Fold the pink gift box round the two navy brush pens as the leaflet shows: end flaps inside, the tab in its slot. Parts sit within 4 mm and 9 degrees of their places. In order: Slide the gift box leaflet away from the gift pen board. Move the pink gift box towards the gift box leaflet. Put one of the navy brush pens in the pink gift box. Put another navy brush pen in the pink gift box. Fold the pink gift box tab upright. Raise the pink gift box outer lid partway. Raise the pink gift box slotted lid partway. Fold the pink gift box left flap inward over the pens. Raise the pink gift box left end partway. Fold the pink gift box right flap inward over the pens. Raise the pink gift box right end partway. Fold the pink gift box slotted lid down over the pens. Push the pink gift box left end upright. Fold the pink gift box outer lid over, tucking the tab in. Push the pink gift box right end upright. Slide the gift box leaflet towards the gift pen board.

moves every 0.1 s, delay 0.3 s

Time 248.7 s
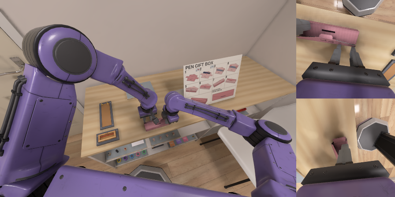C552 R532654324500600501529501404000e606597285 L501652328500600501404500471030e463529298 E508552

hold
hold
hold
L500501501
L500501502
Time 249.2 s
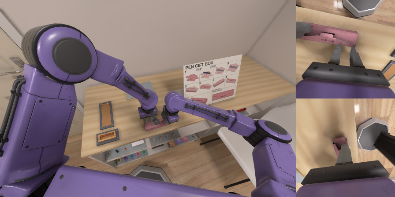C552 R532654324500600501529501404000e606597285 L502652326500600500404500471030e463528298 E508552

hold
hold
hold
hold
hold
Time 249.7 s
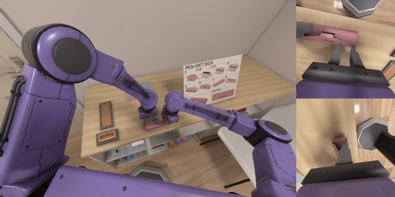C552 R532654324500600501529501404000e606597285 L502652327500600500404500471030e463528298 E508552

L500502501
L500503501
hold
L500503502
L500504502
L500504501
hold
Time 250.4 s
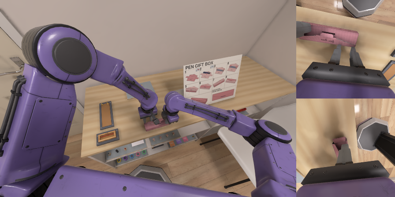C552 R532654324500600501529501404000e606597285 L502652327500600500404500471030e463529298 E508552

L501504499
hold
L501504498
L501505499
L501506500
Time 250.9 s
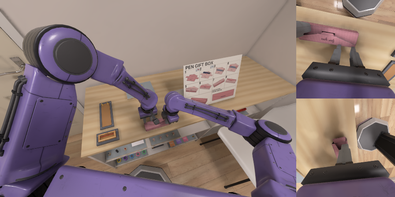C552 R532654324500600501529501404000e606597285 L502653327500600500404500471030e463529298 E508552

L500507500
L500508501
hold
hold
hold
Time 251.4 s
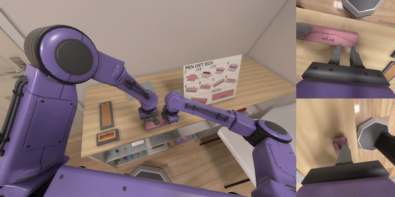C552 R532654324500600501529501404000e606597285 L502653326500600500404500471030e464529298 E508552

R501501500 L500501501500500500470
R503494501 L498496499
R517491506e510495494 L488493491500499500500
R531491513500499500500e516496488 L476493482
R537497517 L468497472
R533506520 L469505469500499500500
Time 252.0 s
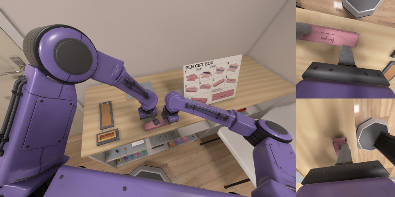C552 R532653324500600500529500404000e606597285 L502653326500600500404500471000e463529298 E508552

R520515518 L478514476
R508521512 L490520486
R495519504 L502519496e512512507
R488513498 L511513501e511512507
R484506495 L515507503e509509505
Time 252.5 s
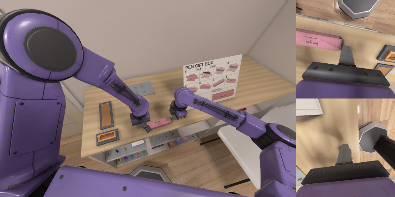C552 R544653330500600500530500405000e611596281 L491653316500600500405500470000e461523293 E508552

R486502495 L514503504e507506503
R491501497 L509501503e505503502
Le502501501
R500500500 L499500500
R504500501 L495500498
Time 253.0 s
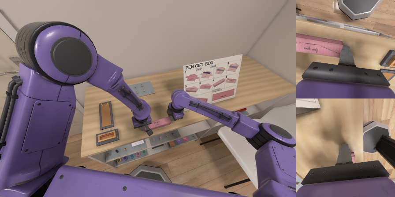C552 R540658330500600500530500405000e609598282 L494658315500600500405500470000e465527295 E508552

R508496502 L491496497
R511490504e506497496 L488490496
R511478504e507491498 L489478497
R509470503e507488499 L491470497
R505474501 L495474498
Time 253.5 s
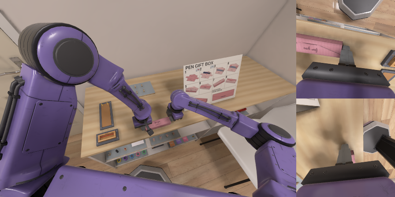C552 R540658330500600500530500405000e609598282 L494658315500600500405500470000e465527295 E508552

R502485500
hold
hold
hold
hold
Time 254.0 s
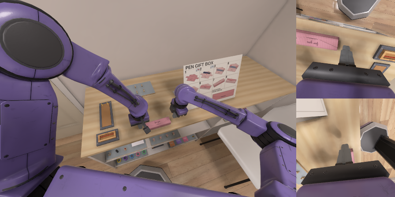C552 R543649331500600501530501405000e611594281 L491649315501600500405501470000e458520291 E508552

hold
hold
R500499499 L500500499
hold
L499499499
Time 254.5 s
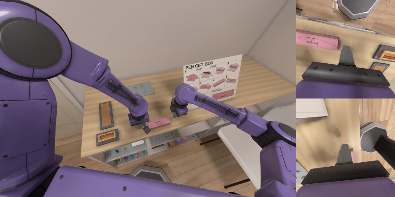C552 R543649331500600500530500405000e611594281 L491649314500600500405500470000e458520291 E508552

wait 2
L500500500
hold
R505497497500500500540 L504498504500500500540
R513493494500502500540 L509495512500500500540
R525487488500505500540 L518490524502502499540
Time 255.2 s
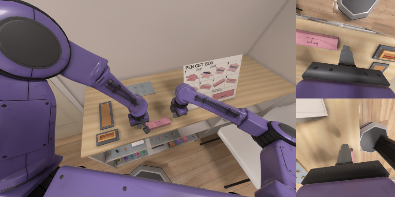C552 R543648331500600500530500405000e611594281 L491648314500600500405500470000e458520290 E508552

R537482483500509500540e529487473 L527486536505506498513
R549476478500512500540e535483463 L537482546511514493500
R558472474499516500526e538480454 L544479553519525487500
R564469471499518500500e538476446 L549478555526534480500
R566467470499520499500e535474441 L551479552529539476500
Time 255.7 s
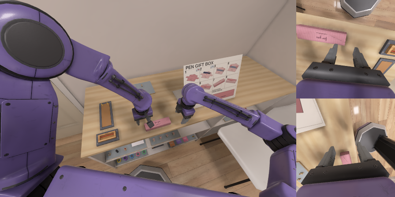C552 R552644327500600501524501403080e617591276 L497645322502600503404502474049e458521291 E508552

R564468471499519499500e529475440 L553481545528541472500
R559470473499517499500e521481444 L556483539526542470500
R548476478499513500500e514485454 L555486531522540469500
R535483484499509500500 L550489525518535471500
R524488489499505500500 L544491520514529474500e426607544
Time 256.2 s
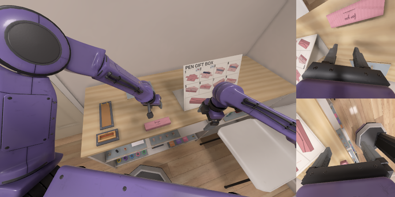C552 R577631316500600501498501400094e632582255 L517637344538589526409531527049e453524296 E508552

R517492492499503500500 L538492520512525476500e440623530
R511495495 L538493521510524477500e464627515
L539494522509523477500e492619504
L536496521506518481500e514588499
R501500501 L532498517504512486500
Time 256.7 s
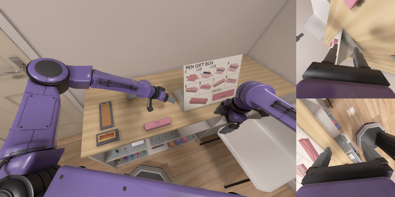C552 R591625310500600500488500401094e636577240 L539633352577562516448547571049e428557314 E508552

L523498511
hold
R500500499 L506499501
L502500500500500499500
hold
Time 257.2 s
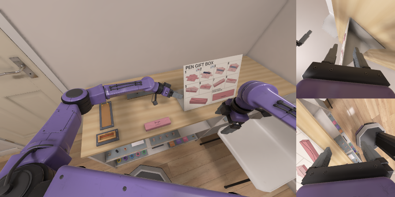C552 R591625310500600500487500401094e636577239 L551632359590544502474550583049e431590316 E508552

hold
hold
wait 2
L500499500
hold
hold
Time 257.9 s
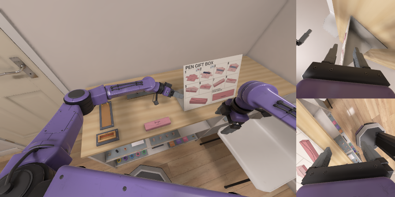C552 R591625309500600500487500401094e636577239 L552632359590543502474550583049e432591316 E508552

hold
L509500503
L518500505
L528500508
L533500510
L531500510
L526499508
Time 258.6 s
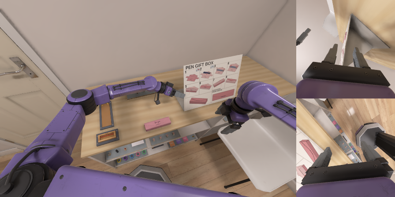C552 R591625309500600500487500401094e636577239 L556632361590543502474550583049e435591316 E508552

L516500504
hold
L502500501
hold
hold
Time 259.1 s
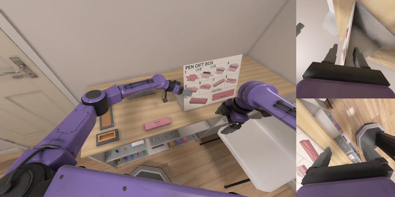C552 R591625309500600500487500401094e636577239 L566632364590543501475550583049e448592316 E508552

hold
L500500500500500500460
L500500500500500500460
L500500500500500500460
L500500500500500500489
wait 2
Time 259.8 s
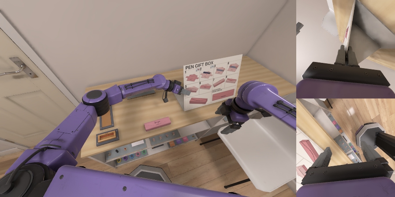C552 R591625309500600500487500401094e636577239 L567632364590543502474550583007e449592316 E508552

L496499499
L490497498
L480497495
L468497493
L458498490
L450498488e446499496
L445498485
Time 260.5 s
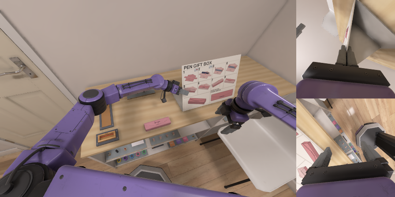C552 R591625309500600500487500401094e636577239 L563631363590544502474550583007e446592316 E508552

L443499484500501500500
L443499483
L444499482
L444499482
L444499482
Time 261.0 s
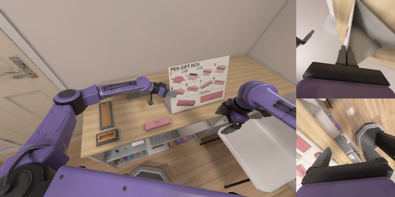C552 R591625309500600500487500401094e636577239 L542631358590544502474550583007e425590315 E508552

L444500482e452501471
L444500482e455503468
L443500482
L443499483
L444499483
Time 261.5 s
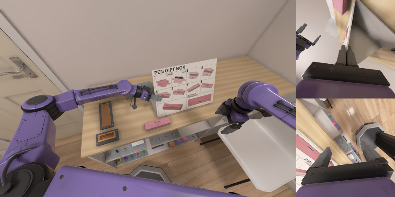C552 R591625309500600500487500401094e636577239 L519631351590544502474550583007e403588306 E508552

L444499483
L447500483
L452500485
L462500488
L474501492
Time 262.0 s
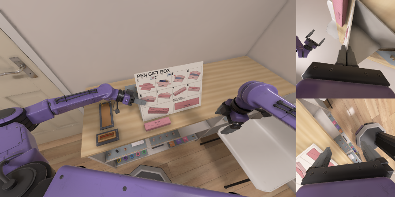C552 R591625309500600500487500401094e636577239 L496631344590544502474550583007e386587291 E508552

L485502495
hold
L497501499
hold
hold
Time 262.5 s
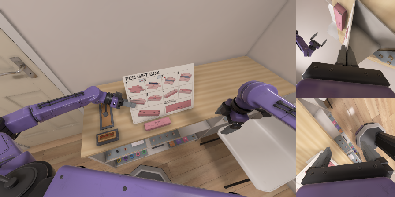C552 R591625309500600500487500401094e636577239 L483631340590543502474550583007e379585280 E508552

hold
L499500500500500500540
L500500500500500500540
L500500500500500500540
L500500500500500500540
L500500500500500500539
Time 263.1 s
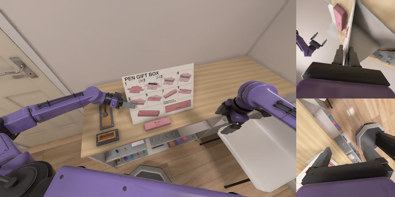C552 R591625309500600500487500401094e636577239 L483631339590543502474550583034e378584279 E508552

hold
L498500499
L491500497
L482500494
L470498491
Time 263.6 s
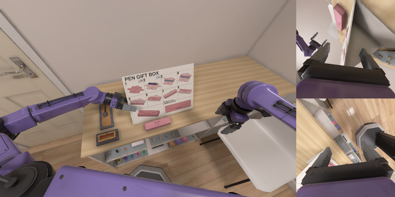C552 R591625309500600500487500401094e636577239 L483631340590543502474550583094e378584279 E508552

L461495488
L455487486
L453481485
L458477487
L466479489
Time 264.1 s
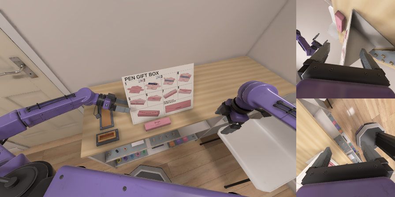C552 R591625309500600500487500401094e636577239 L473631336590543502474550583094e375582273 E508552

L479485493500501500500
hold
hold
L499500500
hold
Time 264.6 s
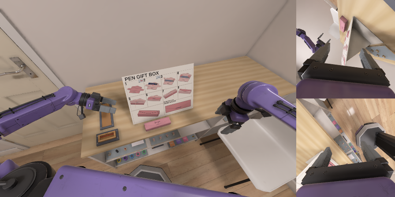C552 R591625310500600500487500401094e636577239 L458623332590543502474550583094e371576260 E508552

hold
hold
hold
hold
hold
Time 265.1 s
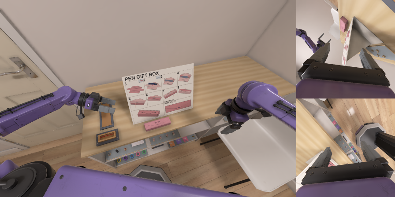C552 R591625309500600500487500401094e636577239 L458623332590543501475550583094e371576259 E508552

hold
hold
hold
hold
